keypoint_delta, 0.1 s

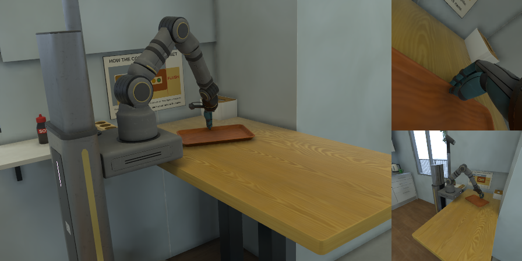R 31 443 1671, 0 100 7, 6 -7 100, 1, tips 11 33 103, 18 45 105, 5 48 106. Base. Camera 414, -2 26 96, 100 6 0

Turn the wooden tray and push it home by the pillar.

R531500498500500505505501496t509533480i498478487m500483490 B500500500
